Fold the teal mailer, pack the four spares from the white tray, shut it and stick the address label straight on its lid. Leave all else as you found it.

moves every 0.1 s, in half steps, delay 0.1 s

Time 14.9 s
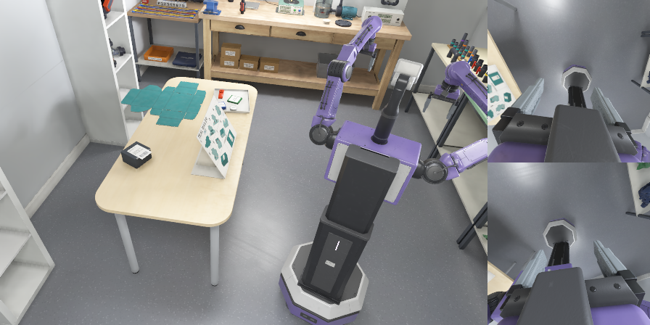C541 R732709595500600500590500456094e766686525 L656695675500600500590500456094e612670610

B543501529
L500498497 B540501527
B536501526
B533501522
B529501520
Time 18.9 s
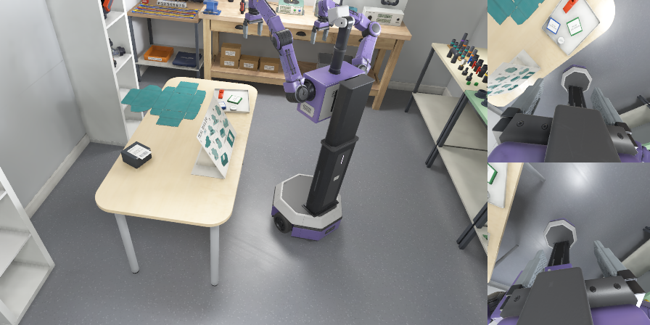C541 R613709792500600500577500563094e691686793 L509695756500600500577500563094e549670689

B576506578
B574506575
B572506574
B570506572
B567505566
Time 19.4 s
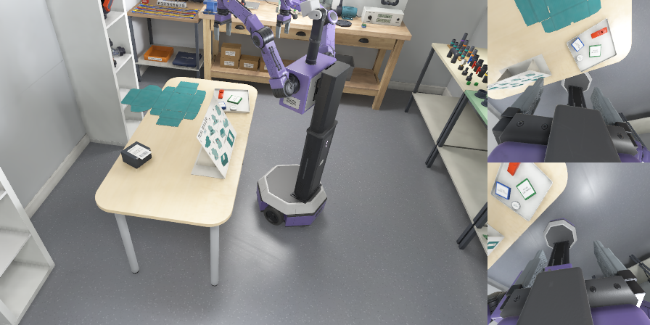C541 R557710807500600500557500582094e632686830 L467695744500600500557500582094e524670691

B563504563
B559504559
B556503555
B552503550
B547502545
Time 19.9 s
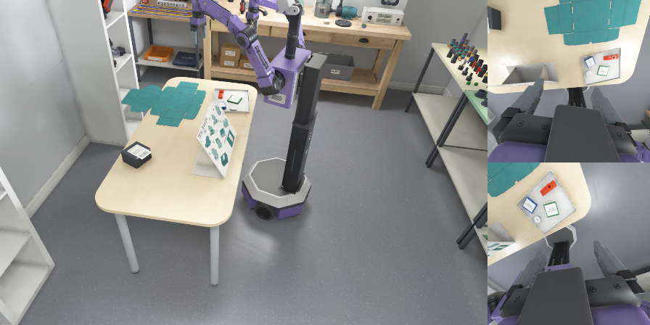C541 R511709808500600500537500593094e579686847 L436695727500600500537500593094e505670687

B542502542
R504498499 L504498499 B538502536
B533501531
B527501523
B521501518
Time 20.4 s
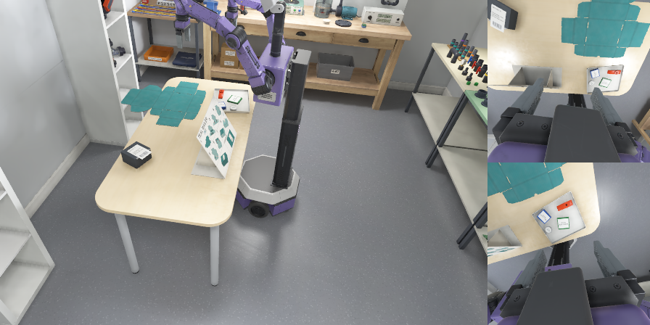C541 R483709804500600500524500597094e545686851 L420696713500600500524500597094e493670683

L504498502 B516501514
R506498501 L504498502 B510500509
B505500504
hold
hold
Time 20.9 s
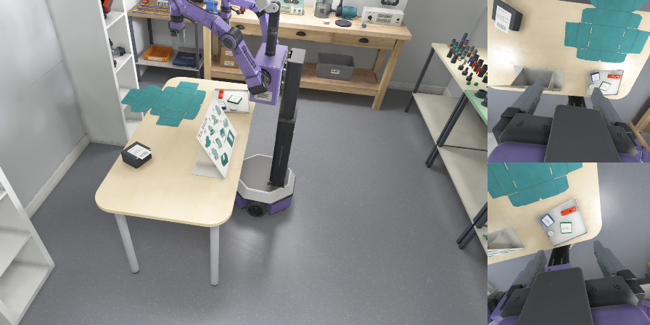C541 R476709803500600500522500598094e537686852 L416695710500600500522500598094e489670683

hold
hold
hold
hold
hold
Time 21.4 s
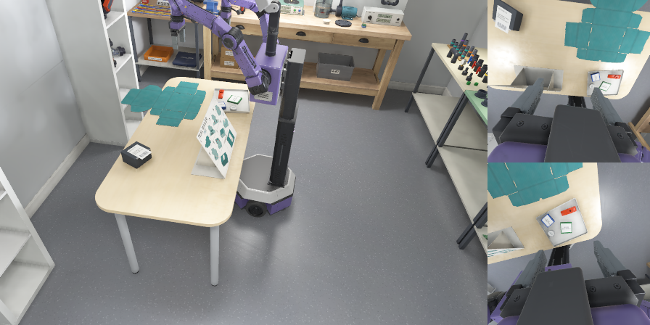C541 R476709803500600500521500598094e537686852 L416695710500600500521500598094e490670682

hold
B503500500
B513500501
B528500503
B543500502
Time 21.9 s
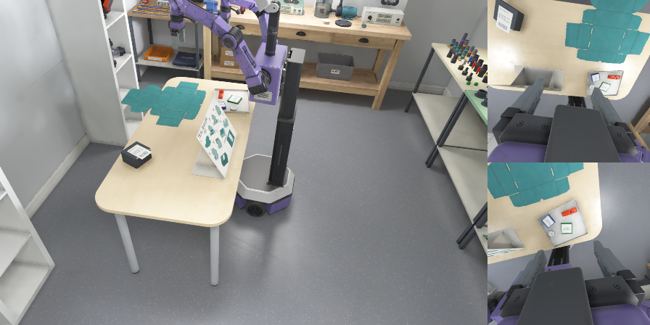C541 R472709802499600500520500598094e530686853 L414694709499600500520500598094e486670683

B553500501
B557500503
B554500504
B545499503
B531499502
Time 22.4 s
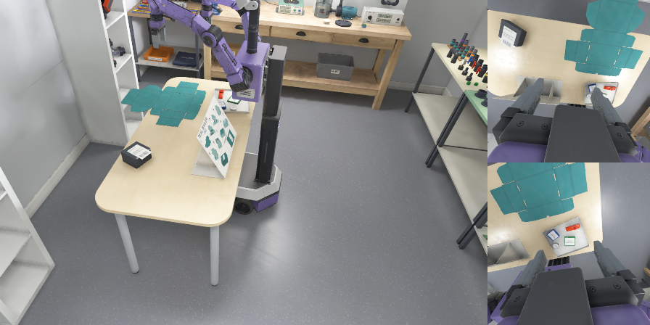C541 R442710807500600500518500598094e502686857 L385696712501600500518500598094e460670687

B514499501
hold
hold
hold
hold
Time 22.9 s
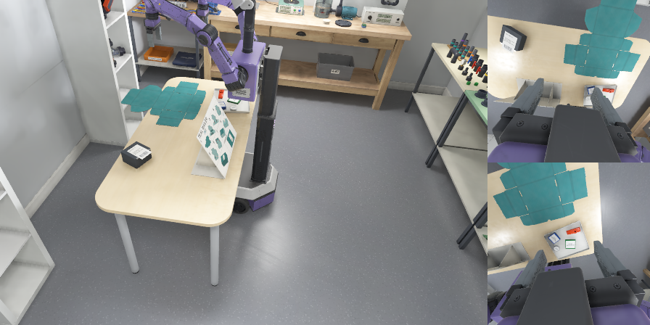C541 R441709807500600500519500598094e499686858 L384695713500600500519500598094e457670687

hold
hold
hold
hold
L500502500 B500500500
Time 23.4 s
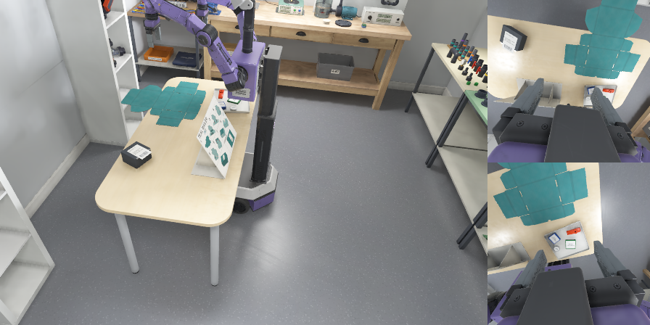C541 R440709807500600500518500598094e499686858 L383695712500600500518500598094e457670687

L488520501499498498500
L474552505498496494500e474516500
L456592512495492491500e455532497
L441636515494490489500e435548492
L429680520493488491500e423564492
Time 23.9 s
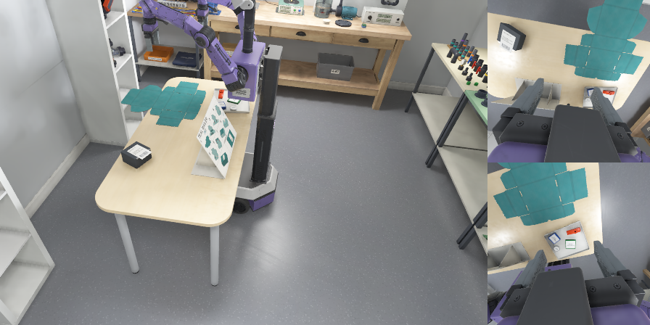C541 R440709807500600500518500598094e499686858 L377707714504600498515501599094e451674687

L424718523491490492500e413582489
L427748527492492493500e409598487
L435766528493494498500e409612484
L449776529e418624483
L465774530499500506500e429632477
